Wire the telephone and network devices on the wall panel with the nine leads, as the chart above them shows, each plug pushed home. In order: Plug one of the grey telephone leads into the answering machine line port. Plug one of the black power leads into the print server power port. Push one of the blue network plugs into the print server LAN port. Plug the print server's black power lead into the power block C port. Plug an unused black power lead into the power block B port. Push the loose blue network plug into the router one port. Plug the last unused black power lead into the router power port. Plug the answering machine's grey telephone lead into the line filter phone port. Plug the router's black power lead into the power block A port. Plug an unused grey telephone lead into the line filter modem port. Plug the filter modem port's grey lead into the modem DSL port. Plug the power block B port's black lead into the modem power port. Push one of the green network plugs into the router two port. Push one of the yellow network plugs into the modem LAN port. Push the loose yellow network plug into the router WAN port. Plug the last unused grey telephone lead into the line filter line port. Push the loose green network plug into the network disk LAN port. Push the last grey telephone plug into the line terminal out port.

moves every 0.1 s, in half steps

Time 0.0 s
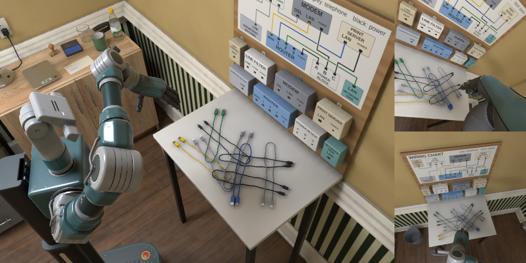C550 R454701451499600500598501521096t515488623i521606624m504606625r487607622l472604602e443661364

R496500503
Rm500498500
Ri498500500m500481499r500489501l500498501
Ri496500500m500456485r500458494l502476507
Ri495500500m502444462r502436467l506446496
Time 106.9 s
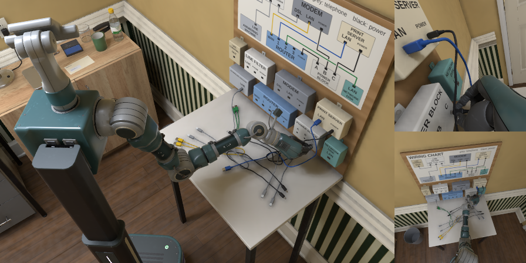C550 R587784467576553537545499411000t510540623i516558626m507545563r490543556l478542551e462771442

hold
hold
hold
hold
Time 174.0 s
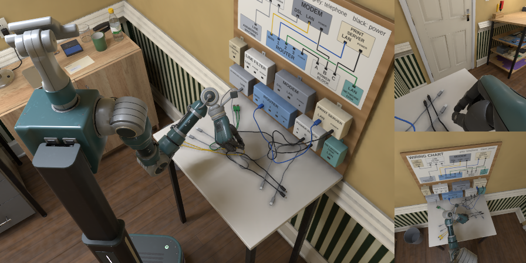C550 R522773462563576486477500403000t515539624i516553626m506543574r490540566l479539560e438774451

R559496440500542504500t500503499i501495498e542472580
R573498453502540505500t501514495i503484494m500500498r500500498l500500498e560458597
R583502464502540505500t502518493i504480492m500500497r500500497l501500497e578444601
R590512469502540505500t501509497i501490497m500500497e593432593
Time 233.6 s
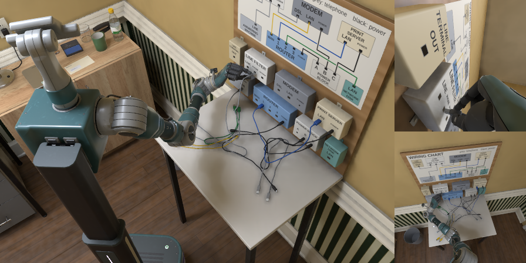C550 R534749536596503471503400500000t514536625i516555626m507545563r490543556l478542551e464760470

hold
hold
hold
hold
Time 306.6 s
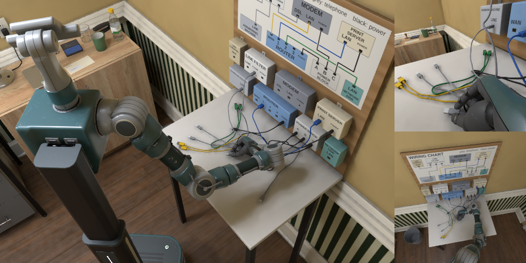C550 R515808480430572505503497600000t514537625i519558627m507544566r490540558l479540553e480762417

R451476473504498497500t501513496i500486496m500500497l500501498
R440482458506494496500i499487495m500501498
R433486449514486493500t504514495i501485494r500501499l500501499
R434490447523480489500t503513496i502488495m500501499r500502499l500501499
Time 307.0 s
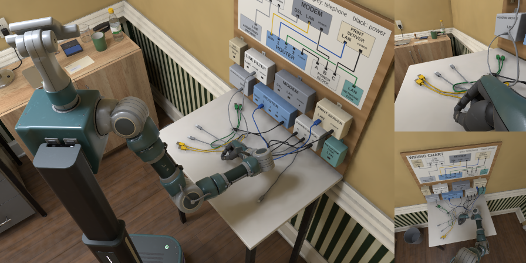C550 R503804471433574505496489599000t513542623i517552625m507545563r490541557l478541552e470765407

R439492451527476486500t504515494i503486494e462496445
R442494455527474486500t504516493i503484493e473490445
R447492457525472485500t504518492i503482491e477486450
R450490461525472485500t504518492i501481491e484480448
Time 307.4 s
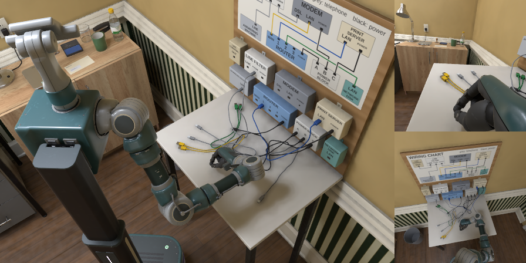C550 R493803463440580508479474594000t513544623i518552625m507545563r490543556l478542551e462764395

R453484464525472485500t504514494i501484493m500501499r500501499l500501499e486480454
R455482468523472484500t503505498i500494498m500501497r500501498l500501498e491476454
R457476473523472484500t502499500i498500500m500500499r500501499l500500499e497472454
R459470479521472483500m500499503r500499502l501499502e499474460
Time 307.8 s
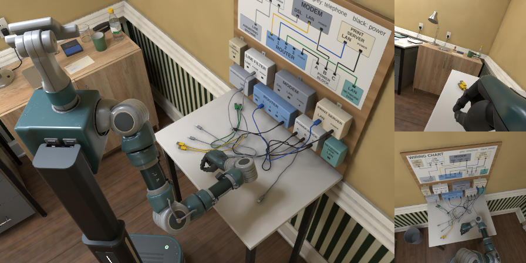C550 R483799455449585511454462580000t512543623i518552625m507545561r490543555l478542550e459759385

R464466483521470483500m500499505r500499504l501498503e509470462
R468466487518472484500m500499505r500499504l501499504e514470467
R481478493511482492500r500499503l501499503
R492490498m500499502
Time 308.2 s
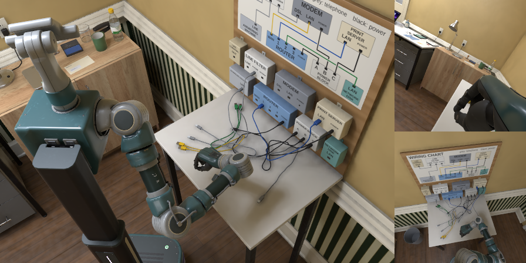C550 R479793453455588512439459567000t512542623i518552625m507544566r490542559l479541554e460753378

hold
R499500502500500500500m500500501r500500501
hold
R501500503500502500500
R515498511497506501500
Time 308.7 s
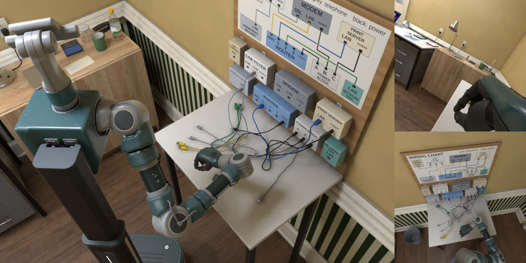C550 R479793453454588513439459568000t512542623i518552625m507544568r490542560l479540555e460753378

R531498519494512504500
R546496528489518504500
R554496532487522505500t503501500
R554496532484528506500
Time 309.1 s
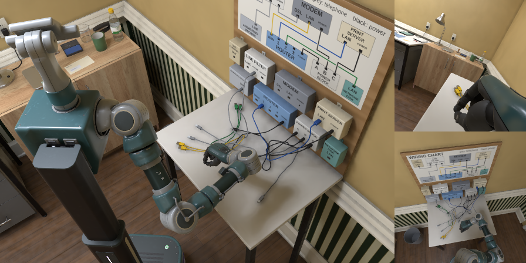C550 R489792459453587512451463579000t512542623i518552625m507544568r490542560l479540555e466754382

R554496532481532507500
R553494529481532509500t503501499
R551494528481532507500
R551496528480532506500
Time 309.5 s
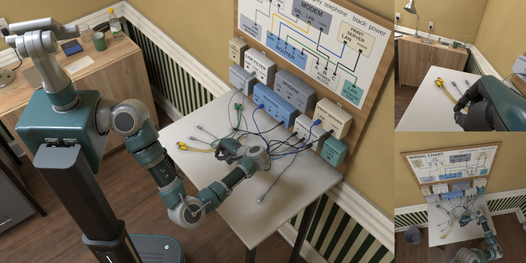C550 R500791465451586511472473592000t512542622i518552625m507544568r490542560l479540555e471754386

R548498529480532506500
R550498530480530506500
R550498530480530506500
R554500532480532506500t502498501i500501501m499500507r500499506l500499505
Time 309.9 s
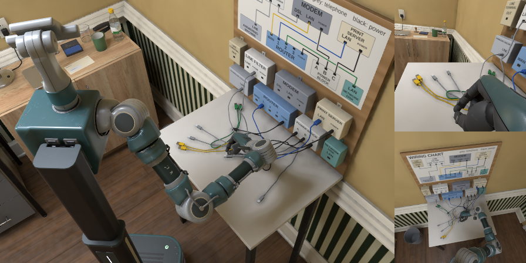C550 R511791471449585509495487599000t512542622i518552625m507544568r490542561l479540555e477753390

R554506535480532506500
R545524532482528505500
R528538529485522504500t501500501i500499500
R508544517491514500500i500498500
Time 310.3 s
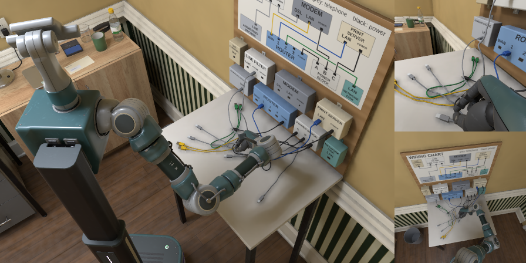C550 R520797477447584508513499599000t514540624i518553626m506544574r490541566l479539559e483752396

R494538508496506498500t501501501
R488524501t501503500
R493508501t502506498i501491497m500500499r500500499l500500499
Rt502515494i502482493m500500497r500500497l500500497
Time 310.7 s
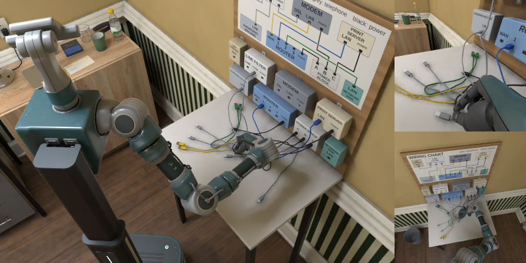C550 R519801478447585508515500599000t514541624i518551626m506544574r490541566l479539559e481754397

Rt502515494i502482493l501500497
Rt501505498i501493498m500500497r500500497l501501497
Rt502501499i500499499m501500497r500500497l501501498
R498500499t502501499i499500500m501500497l500501498
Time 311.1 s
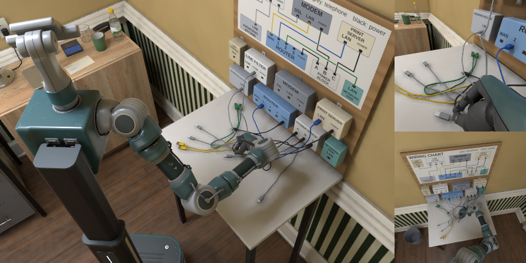C550 R519801478447585508515500599000t514539624i518549625m506544570r491541562l479540555e481754397

Rt501503499i499500500l499500500
Rt501505499i500499500m500499500r499500500l500500501
Rt501505499m499500500l500500501
Rr500501500
Rm500500499l500500499
Rt501502499i501499499m501500500
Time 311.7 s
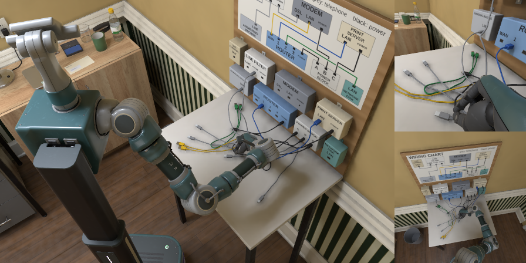C550 R519802478447585508515500599000t514540624i518551626m506544569r490541561l479540556e481754397

Rt501496500i500505501m500500502r500500502l500499501
Rt501489500i499513501m500500505r500498503l501498503
Rt500487500i498515500m500500505r500498504l500499504
Ri498511499r500499503l501499502
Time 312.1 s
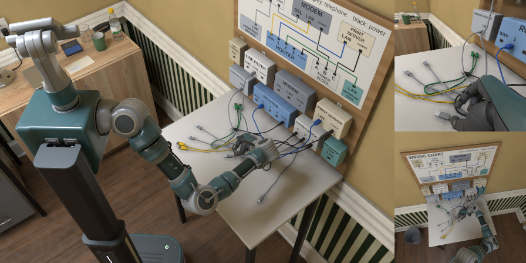C550 R519801478447585508515500599009t514530624i517563626m506544573r490540565l479539558e481754397

Rt500496500i498505499l500500501
Ri499501500l500500501
hold
R490500502498498499500i499500500
R476504504498494499500
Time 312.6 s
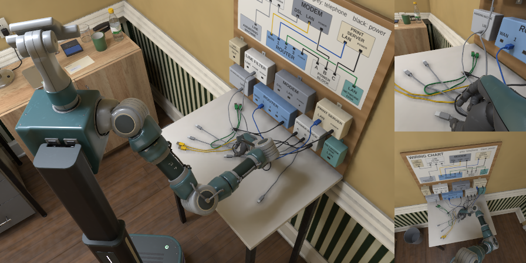C550 R519802478447585508515500599012t514528624i516566626m507544574r490540566l478539559e481754397

R470512503498492499500
R472524502500490500500
R481528502500492500500
R490526502t500501501
